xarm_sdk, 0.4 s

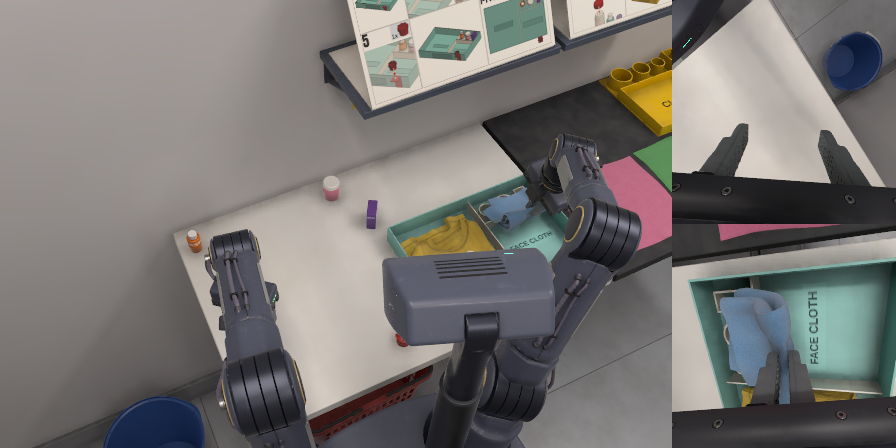R 399 -505 101, 22 0 -97, -97 0 -22, 8. L 372 165 152, 0 0 -100, 65 76 0, 70. Base. Camera -293 269 1274, 57 -24 -79, -42 -91 -2
right.set_servo_cartesian([399.0, -504.9, 101.3, -167.0, 0.2, -90.1])
right.set_gripper_position(65)
left.set_servo_cartesian([371.9, 165.0, 152.3, 179.8, 0.0, 139.6])
left.set_gripper_position(542)
base.move(0.0, 0.0, 0.0)

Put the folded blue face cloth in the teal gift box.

right.set_servo_cartesian([391.4, -504.7, 95.1, -168.4, 0.2, -90.2])
right.set_gripper_position(37)
left.set_servo_cartesian([372.0, 164.9, 152.2, 179.9, 0.0, 139.6])
base.move(0.0, 0.2, 0.0)
